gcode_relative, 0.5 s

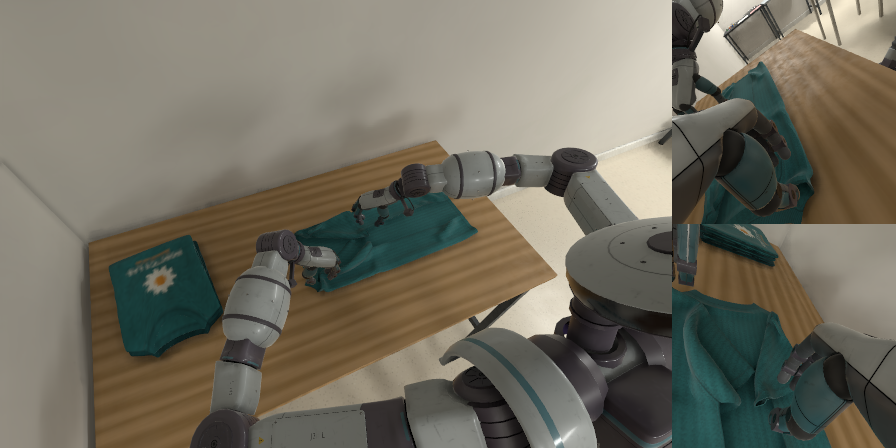R 725 67 83, 1 0 -100, 61 79 0, 37, tips 21 29 153, 30 86 155, 6 86 154. L 582 312 87, 1 0 -100, -1 100 0, 37, tips 21 -29 153, 30 -86 155, 6 -86 155. Base. Camera 99 501 1080, 53 -26 -81, -40 -92 3

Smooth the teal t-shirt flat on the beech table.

T1 G91 G1 X-6.2 Y7.4 Z-20.2 A-0.1 B0.2 C16.6 S37.0
T2 G91 G1 X0.0 Y0.0 Z0.0 A0.0 B0.0 C0.0 S36.8
